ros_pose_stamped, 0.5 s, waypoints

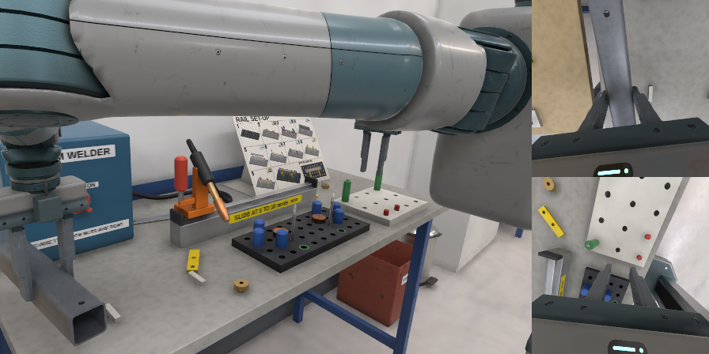R 451 -306 157, 0 0 -100, -99 -17 0, 40. L 513 580 85, 0 0 -100, 10 -99 0, 50. Base. Camera -98 726 444, 67 -69 -28, -71 -71 6
right_pose: {position: {x: 0.4510, y: -0.3064, z: 0.1574}, orientation: {x: 0.764, y: -0.645, z: 0.000, w: 0.000}}
right_gripper: {position: 0.0395}
left_pose: {position: {x: 0.5131, y: 0.5796, z: 0.0850}, orientation: {x: 0.999, y: 0.050, z: -0.002, w: 0.001}}
left_gripper: {position: 0.0499}
base: {forward: 0.0000, left: 0.0000, turn_left: 0.000}

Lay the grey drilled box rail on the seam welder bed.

right_pose: {position: {x: 0.4507, y: -0.3069, z: 0.1573}, orientation: {x: 0.764, y: -0.645, z: 0.000, w: -0.001}}
left_pose: {position: {x: 0.4690, y: 0.5317, z: 0.1568}, orientation: {x: 1.000, y: -0.017, z: -0.001, w: 0.000}}
left_gripper: {position: 0.0396}
